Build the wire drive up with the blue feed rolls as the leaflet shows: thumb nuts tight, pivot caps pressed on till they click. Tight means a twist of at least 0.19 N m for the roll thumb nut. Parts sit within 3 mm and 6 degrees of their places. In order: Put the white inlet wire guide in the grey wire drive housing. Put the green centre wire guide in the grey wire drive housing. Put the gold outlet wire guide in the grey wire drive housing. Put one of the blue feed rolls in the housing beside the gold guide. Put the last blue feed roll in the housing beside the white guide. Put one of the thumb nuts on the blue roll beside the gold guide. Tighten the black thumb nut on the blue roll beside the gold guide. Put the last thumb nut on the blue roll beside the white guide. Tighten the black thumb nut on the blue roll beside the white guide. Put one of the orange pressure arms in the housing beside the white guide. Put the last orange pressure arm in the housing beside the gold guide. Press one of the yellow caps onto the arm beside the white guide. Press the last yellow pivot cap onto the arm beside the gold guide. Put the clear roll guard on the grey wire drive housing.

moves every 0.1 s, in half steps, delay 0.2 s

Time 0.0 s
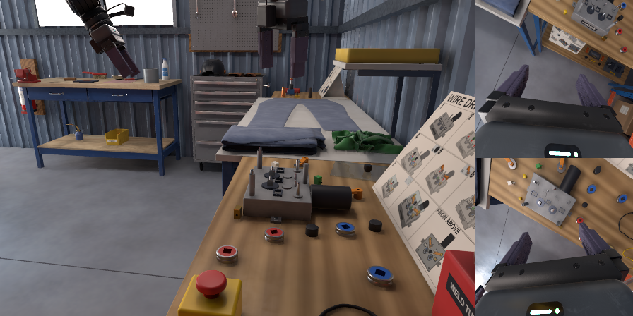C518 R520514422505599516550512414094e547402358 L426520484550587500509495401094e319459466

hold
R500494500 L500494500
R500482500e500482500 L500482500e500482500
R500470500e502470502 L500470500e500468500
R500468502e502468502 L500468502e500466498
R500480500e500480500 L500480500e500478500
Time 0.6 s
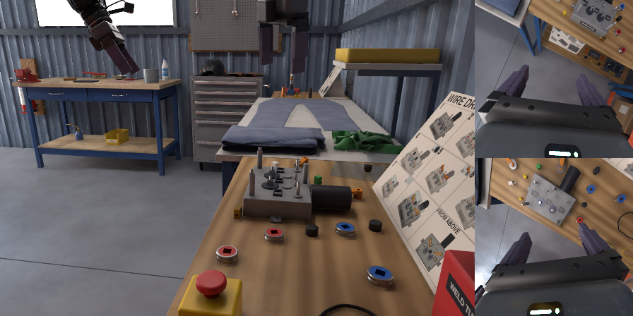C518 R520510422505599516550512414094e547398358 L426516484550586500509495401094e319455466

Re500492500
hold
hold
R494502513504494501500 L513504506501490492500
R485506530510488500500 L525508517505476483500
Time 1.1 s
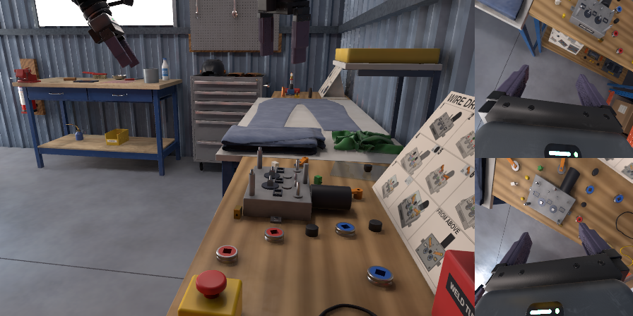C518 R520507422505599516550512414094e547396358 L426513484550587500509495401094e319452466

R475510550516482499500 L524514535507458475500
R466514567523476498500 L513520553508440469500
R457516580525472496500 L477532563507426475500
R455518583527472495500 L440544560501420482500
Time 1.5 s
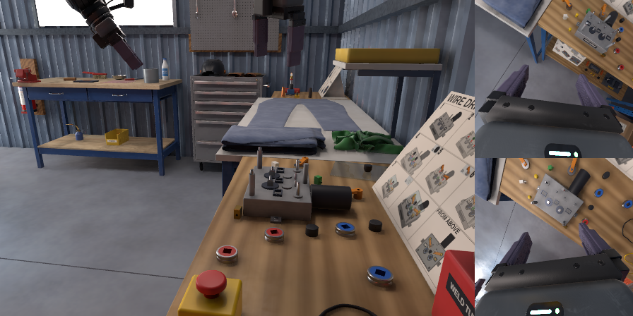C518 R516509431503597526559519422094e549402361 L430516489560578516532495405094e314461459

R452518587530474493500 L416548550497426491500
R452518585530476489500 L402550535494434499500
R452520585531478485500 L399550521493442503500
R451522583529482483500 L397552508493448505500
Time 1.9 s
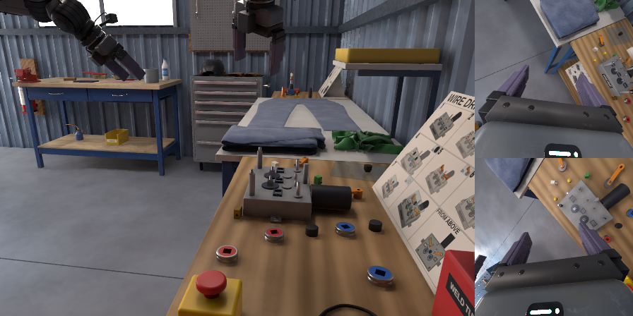C518 R506513449500589545575531441094e550419366 L417525501549573547576490436094e305468448

R451524579526486480500 L397550496491452506500
R450526576523490476500 L397548488488454508500
R446530565515494470500 L398546480488458510500
R440536552506498467500 L401544474488460512500
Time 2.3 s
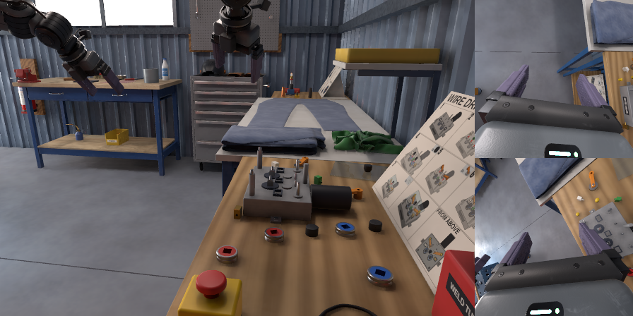C518 R495518467504578563586529458094e547442373 L394536502526578557595490471094e298470440

R438542528493500468500 L408540469488464512500
R442542506484502475500 L419536467488470510500
R454534494483502483500 L438526473491476506500
R469522490485500491500 L459516480493484505500
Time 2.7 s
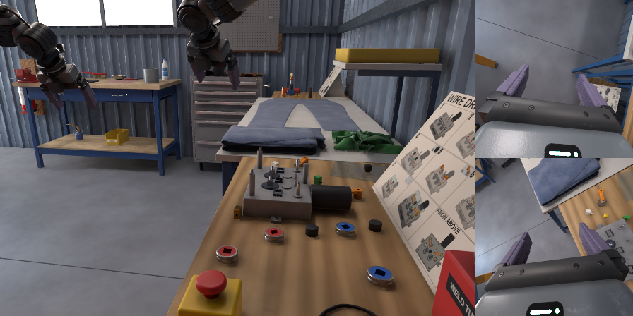C518 R482526476520575563591509460094e535464384 L373546496503584554600497500094e293472432

R487510494492500497500 L484508489
hold
R502500502 L502500500
hold
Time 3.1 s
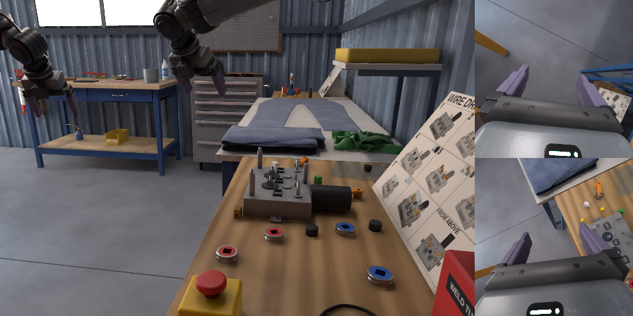C518 R477530475525579556591500459094e530470386 L366549492496586550600500510094e292473430

hold
L500500500
B502501497
B504501491
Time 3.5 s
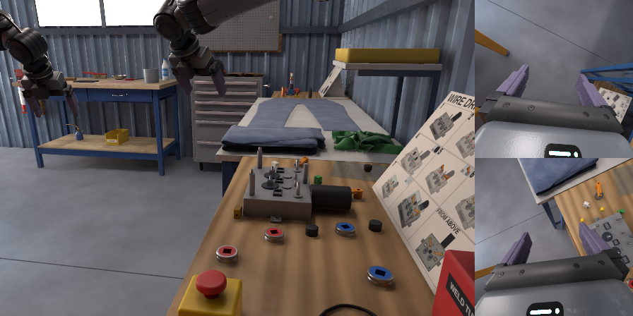C518 R477531475525579557591500459094e530470386 L366549492496586550600500509094e292473430

B507502483
B510504476
B513505470
B516505464
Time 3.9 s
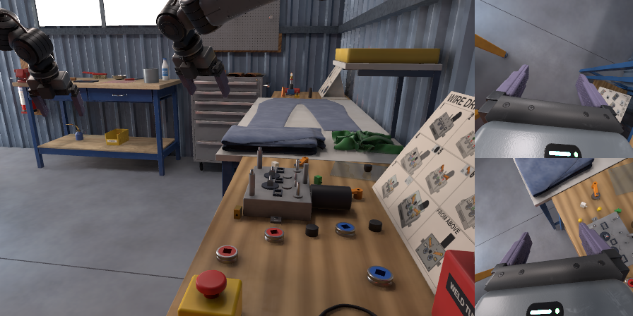C518 R481531474528579555589500455094e530470383 L371549497498586550600500505094e294473438

B519506458
B522507453
B524507447
B526508442
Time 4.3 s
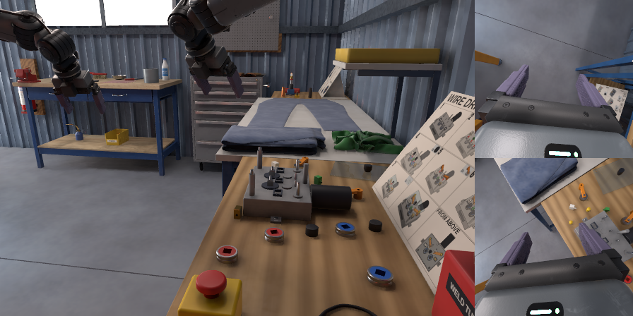C518 R492531472535579551583500444094e529470375 L385549508504586550600500492094e302473459

B528508437
B530509433
B532509429
B534510425
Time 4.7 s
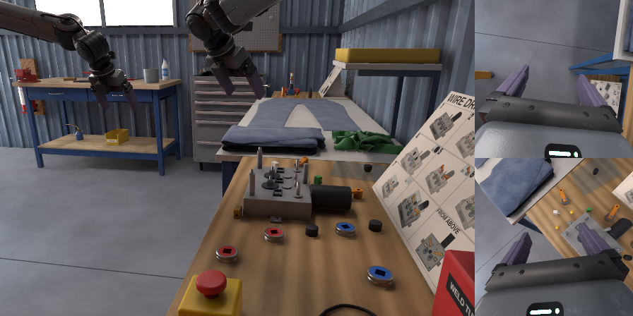C518 R508531467544579544571500429094e525470364 L410549522514586548596500473094e319473490

B535510422
B535510420
R500500498498500500500 B536510419
B537510418
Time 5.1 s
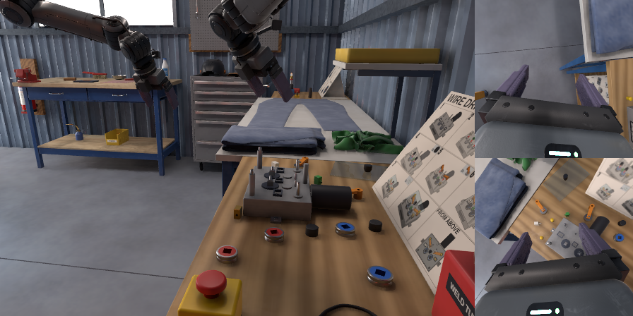C518 R526531455553579532552500415094e519470351 L444549532525586544587500451094e348473522

B538510417
B538511416
B537511417
B536510418
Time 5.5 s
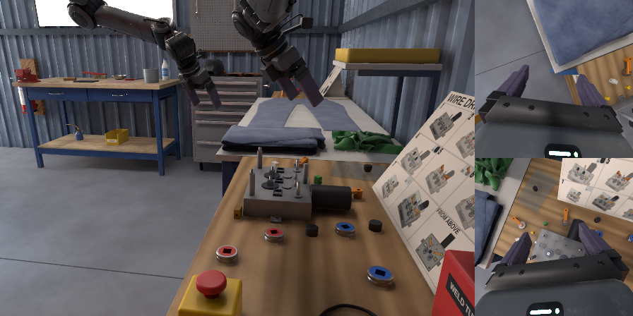C518 R541530438559579517529500404094e508471340 L482549534535586536572500431094e386473548

B536510420
B535510422
B534510425
B533509428
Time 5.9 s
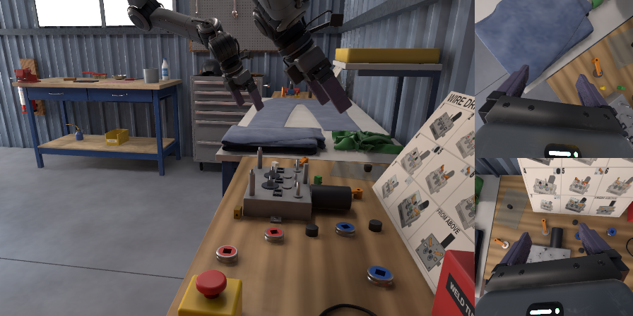C518 R552530419562579502504500400094e495471332 L518549526543586527553500415094e429473564

B531509431
B529509435
B526508440
B524507445
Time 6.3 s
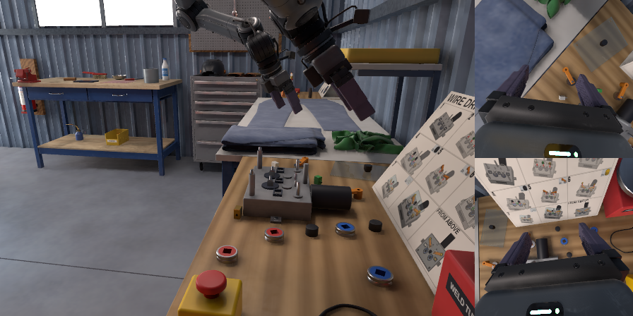C518 R557530401561579489483500401094e483471328 L546549513547586517534500406094e467473568

B522507450
B520506456
B517506462
R500500500 B514505468
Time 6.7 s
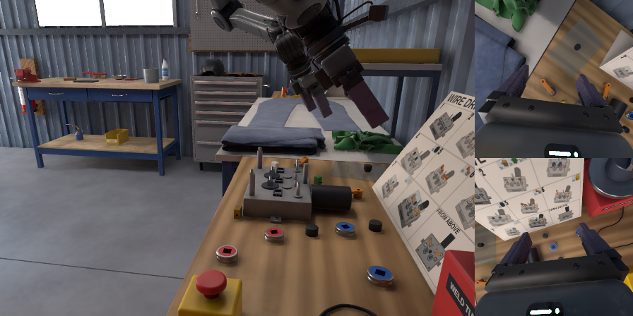C518 R558531387558579480468500405094e474471326 L565549499549586509519500402094e496473566

B511504474
B509503481
B506502488
hold
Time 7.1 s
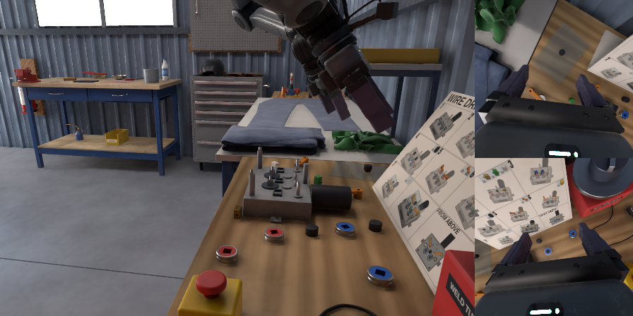C518 R558530379556579475460500408094e469471326 L574549491550586505511500401094e510473563

hold
hold
hold
hold
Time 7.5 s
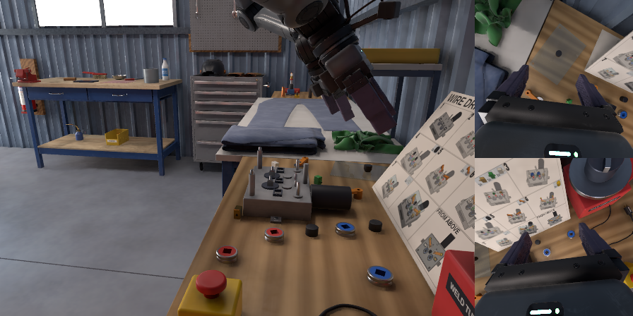C518 R558531379556579475459500409094e468471326 L575549490550586505510500400094e512473563

hold
L482500501500516498460
L459502501500532498460
L436520505501548496460
L420542504499562496500
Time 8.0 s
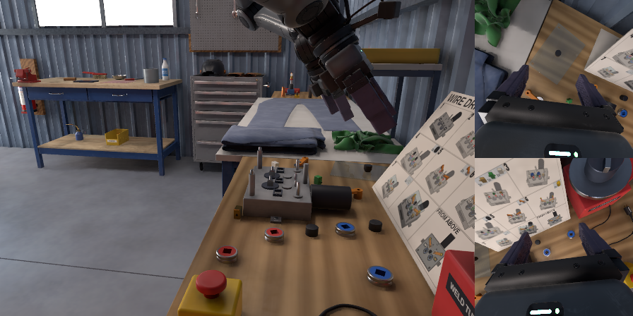C518 R558530379556579475459500409094e468471326 L572549490551586501502500400094e512468568

L410554506497568493500
L408558506495570493460
L406562504495570493463
L406566504495570493500
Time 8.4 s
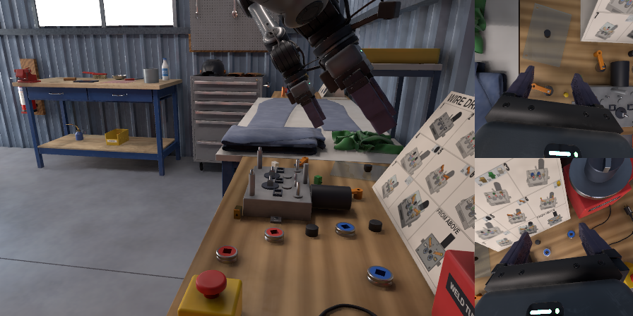C518 R558531379556579475459500409094e468471326 L554558490548584477457500410060e509460576

L412566505495564495500
L422562504496556497500
L445552502496540497500
L465544502498524500500
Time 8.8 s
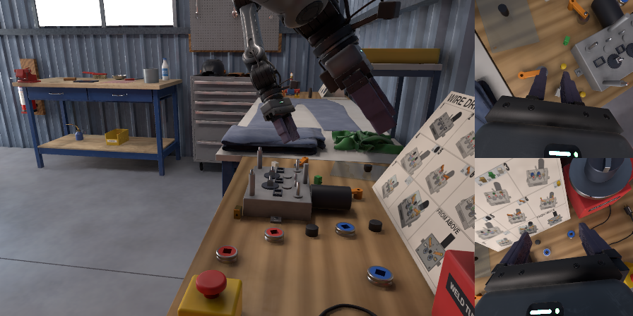C518 R558531379556579475459500409094e468471326 L535572492534581453419500441030e506461577

L484526501500512500500
hold
L500502502
hold
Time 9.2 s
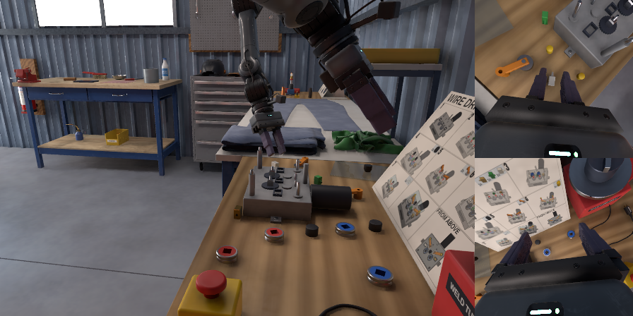C518 R558530379556579475459500409094e468471326 L528580492527580447410501456030e506463575

L500502500
L502518498500498502500
L502534498
L500536498
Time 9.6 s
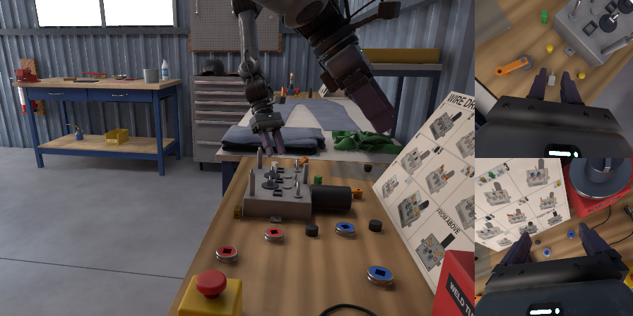C518 R558531379556579475459500409094e468471326 L528580492527580447411500455030e506464574

L500530500500500500470
L502518502
hold
hold
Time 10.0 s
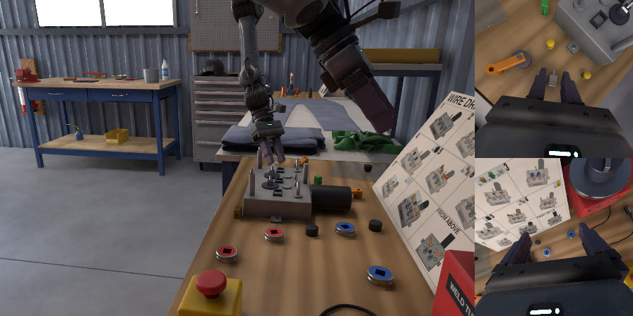C518 R558531379556579475459500409094e468471326 L529588492527581447411500455030e506469571

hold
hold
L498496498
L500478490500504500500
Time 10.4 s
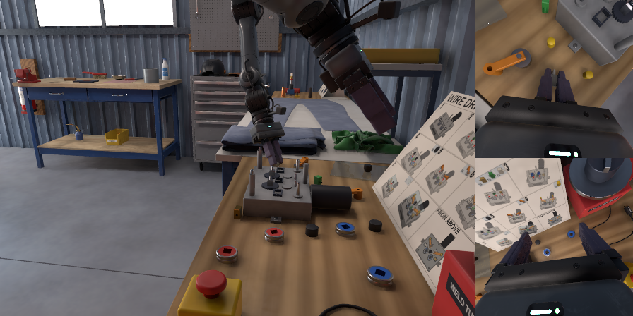C518 R558531379556579475459500409094e468471326 L529588492527581447411500455013e506469571

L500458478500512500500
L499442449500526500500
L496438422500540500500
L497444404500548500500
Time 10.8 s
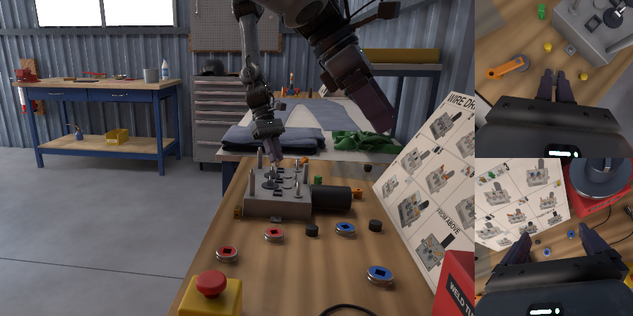C518 R558531379556579475459500409094e468471326 L528581488523581446408500461013e508465573

L496456400500552502500
L494478408500550502500
L496498420500544500500
L498516445500530500500
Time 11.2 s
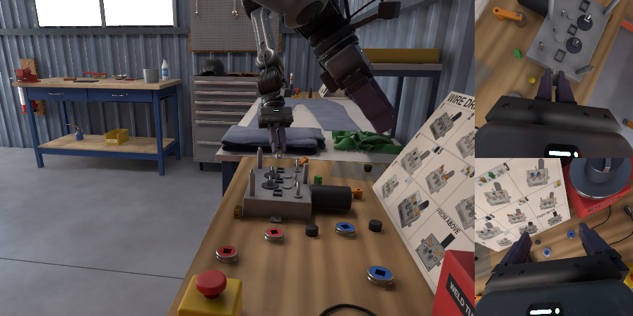C518 R558530379556579475459500409094e469471326 L527570468502581441400500496013e520465564

L497522469500516502500
L498516489500508500500
hold
hold
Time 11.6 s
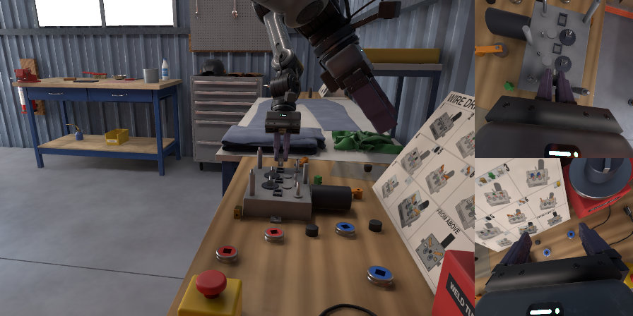C518 R558530379556579475459500409094e468471326 L527574457490580441401499516013e525469555

hold
L500502500
L500506498498498500500
L500506498
L500506500
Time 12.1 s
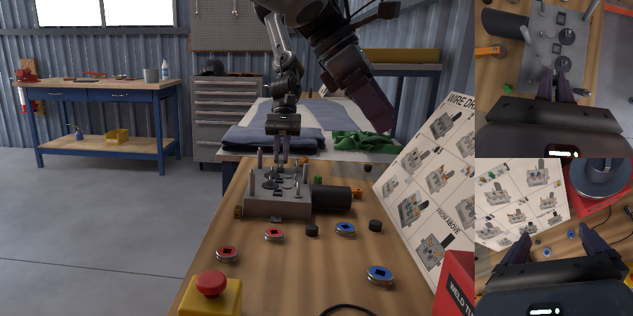C518 R558531379556579475459500409094e468471326 L527574457490580441401500516013e525469555

L500506500
L500508500
L500508500
L500506500
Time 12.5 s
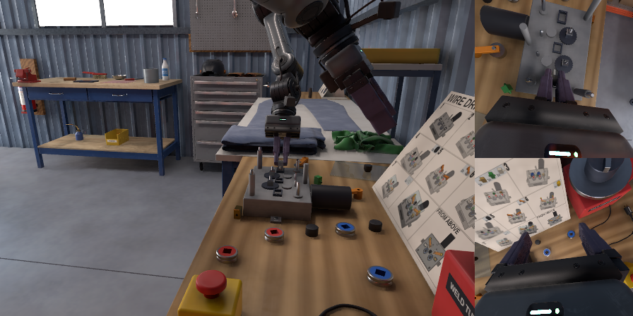C518 R558531379556579475459500409094e468471326 L527576457491580441401500516013e525470555

hold
hold
L500504500502500500514
L500504500502500500509
L500504500500500500500
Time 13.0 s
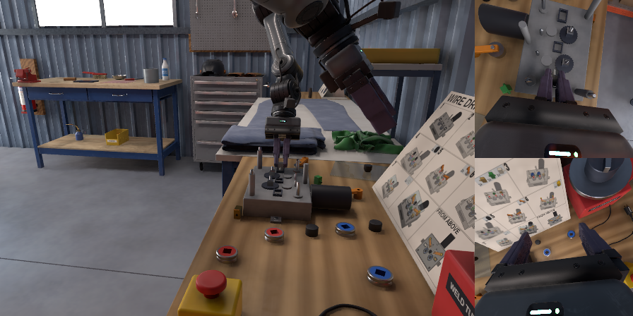C518 R558531379556579475459500409094e468471326 L527576457491580441401500516013e525470554

hold
hold
hold
L500486500
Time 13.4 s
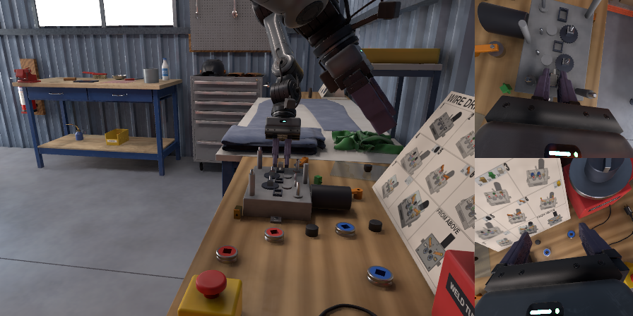C518 R558531379556579475459500409094e468471326 L527577457491580441401500516022e525471554

L500464500500498500500
L510452502502484500510
L522454502504462499500
L528466503506448499500
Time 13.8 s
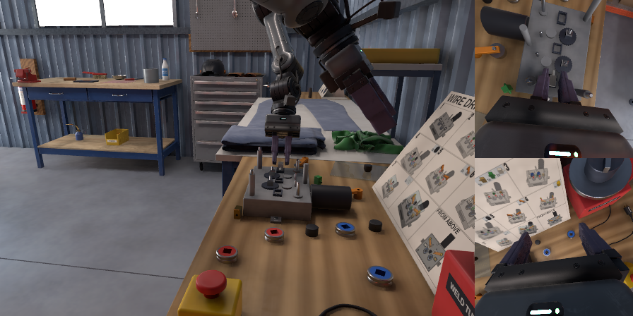C518 R558530379556579475459500409094e468471326 L527572457492580441401500514022e525468558

L532482504506440501500
L536492504506436501500
L533496506506436501500e480518498
L533498508504436501500
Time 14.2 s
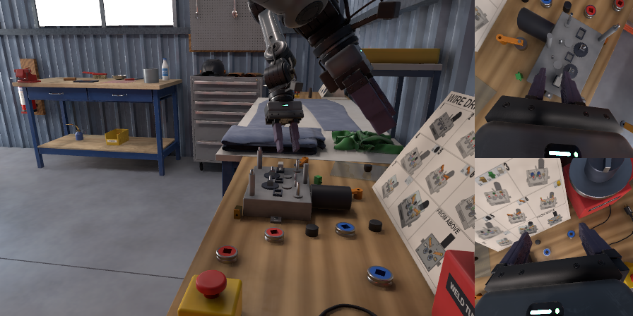C518 R558531379556579475459500409094e468471326 L534566458515583446404500473032e519469562

L533498508504434503500
L533500510506434503500
L533500508506434503500
L531506510505434505500
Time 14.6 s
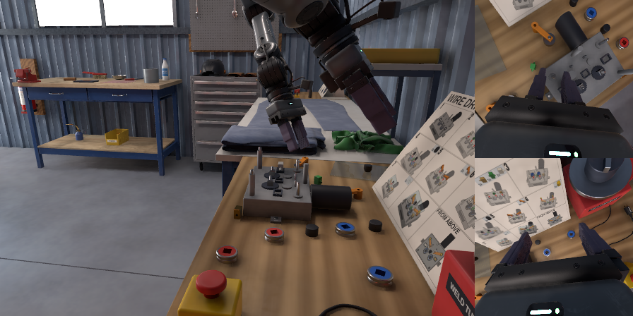C518 R558531379556579475459500409094e468471326 L541565460536585462428500431032e515475559

L528514511503434505500
L527520511503434505500
L527526509501434506500
L527528509501434506500
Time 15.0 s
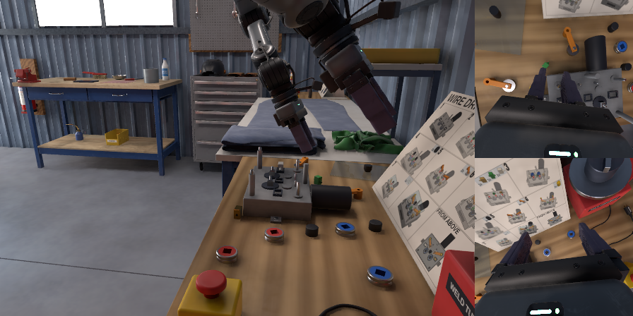C518 R558531379556579475459500409094e468471326 L548567462546588486471500404032e510483550

L525530510501434506500
L523530508499438504500
L521530508499442504500
L517530507499452504500
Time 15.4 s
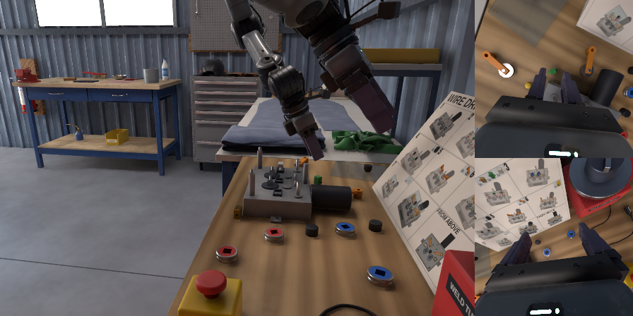C518 R558531379556579475459500409094e468471326 L553574464542590509521500402032e504491538

L511534504500466502500
L506526503500480502500
L504510501500492500500
L502502500
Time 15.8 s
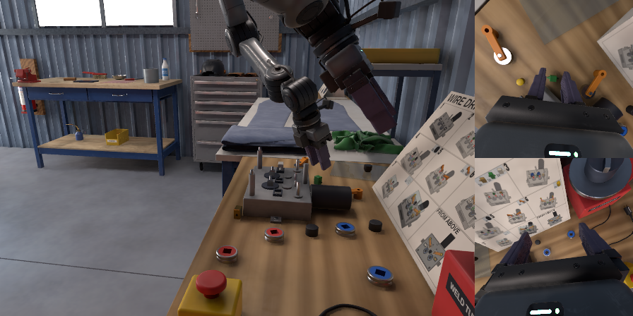C518 R558530379556579475459500409094e468471326 L556581466535591521551501414032e501495528

hold
hold
L500512500498500500500
L502524500
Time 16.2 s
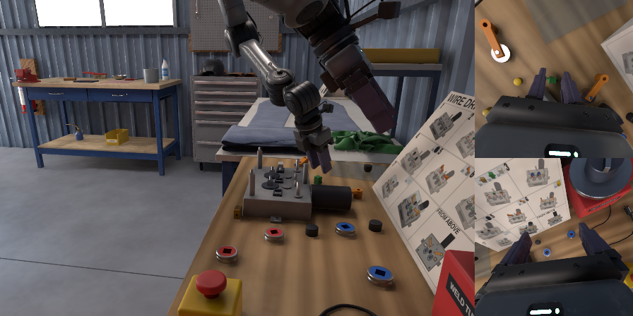C518 R558530379556579475459500409094e468471326 L557581466535591522552501415032e501495528

L500524500
L500518498500498500468
L500510498
L500504500
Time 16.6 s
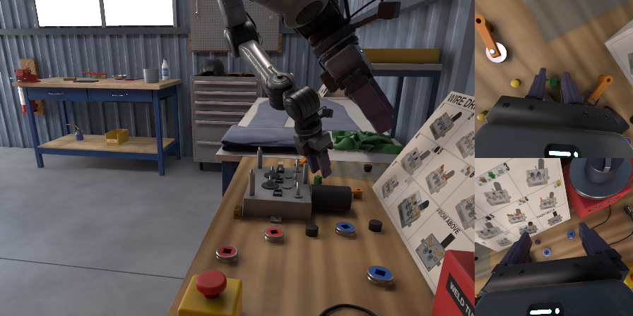C518 R558531379556579475459500409094e468471326 L557586466535591521553500415032e501496526

hold
hold
hold
L500496500
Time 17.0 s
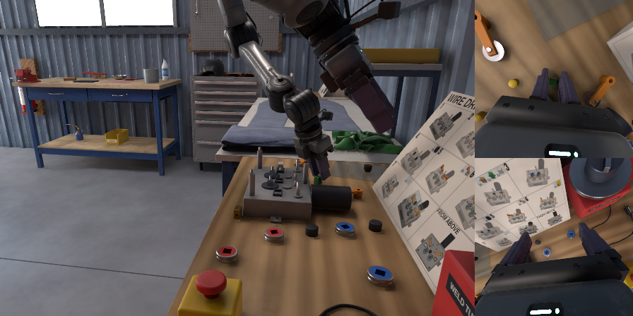C518 R558531379556579475459500409094e468471326 L557587466535591522553500415015e501496525

L498474500500502500500
L496448497500504500500
L486422487500510500500
L474408475500520500500
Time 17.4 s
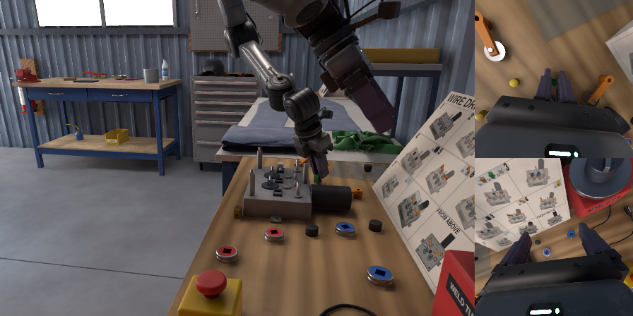C518 R558530379556579475459500409094e468471326 L556583465535591521552500415015e501495529

L452416459500534500500
L433436443500546500500
L419476431502556500500
L417512428502558502500
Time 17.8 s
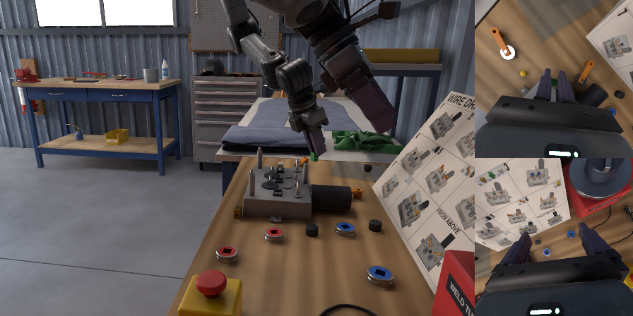C518 R558531379556579475459500409094e468471326 L549565458539591513535499406015e506491536

L424532436500554502500e515500474
L436538448500544502500
L459536466500528500500
L477532480498516500500
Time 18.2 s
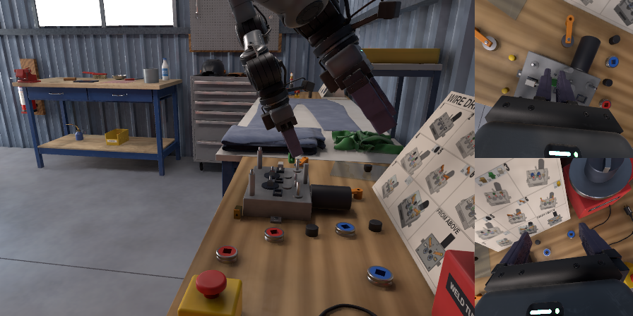C518 R558530379556579475459500409094e469471326 L532567444541591498494500400015e510491531

L491520492
L496506499
hold
L500500500
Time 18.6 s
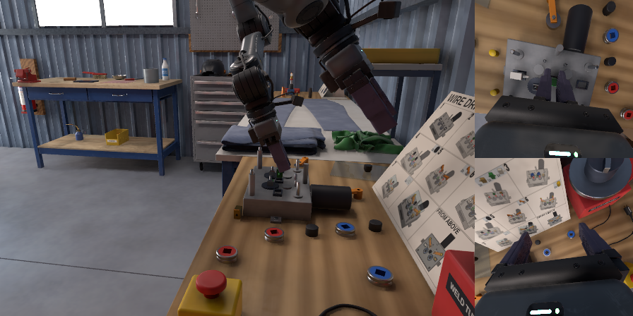C518 R558531379556579475459500409094e469471326 L527573440540591493484500401015e511491529

hold
L500504500
L502508500502502498500
L502508500
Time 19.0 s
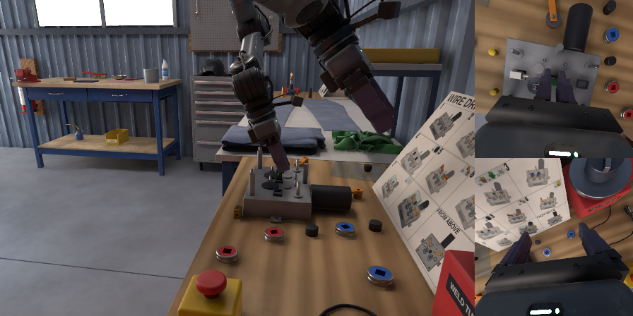C518 R558531379556579475459500409094e469471326 L527573440540591493484500401015e511491529

L500506498500500500500
L498506500
L500508500
L502508500
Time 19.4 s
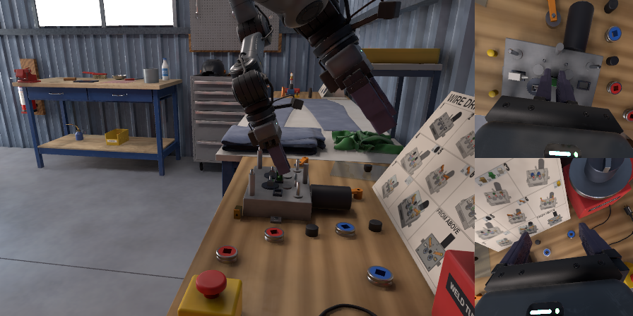C518 R558531379556579475459500409094e469471326 L527575440541591493483500401015e511491528

L500506500
L500504500
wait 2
R482500511494488509460 L500504500500500500514
R459506523488472520460 L500500502500500500509
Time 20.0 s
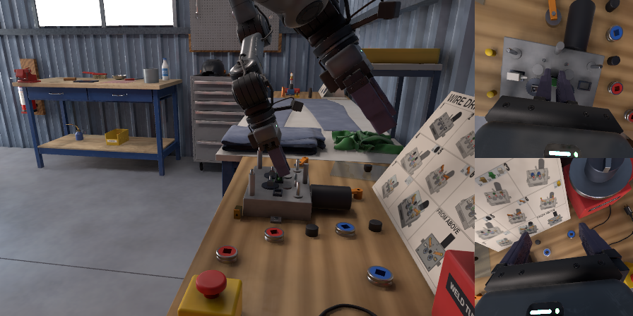C518 R558531379556579475459500409094e469471326 L527575440541591493483500401015e511491527

R437528535483458529460 L501480506498498500500
R426550542478448535460 L505456517496492501500
R419562546479442537460 L513450551487476504500
R414568548481438537471 L517458586478460508500
